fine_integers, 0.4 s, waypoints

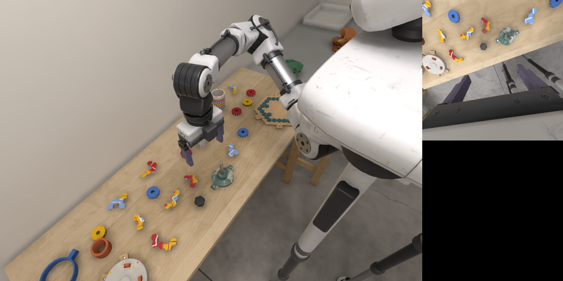R 439 247 1168, 0 0 -100, 0 -100 0, 102. Base. Camera 107 476 1662, 52 -40 -75, -68 -72 -9
43934,24706,116848,31405,-1,-41,10198,0,0,0

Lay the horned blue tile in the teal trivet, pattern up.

53578,35323,111563,31233,-3556,-95,8100,7,4,0
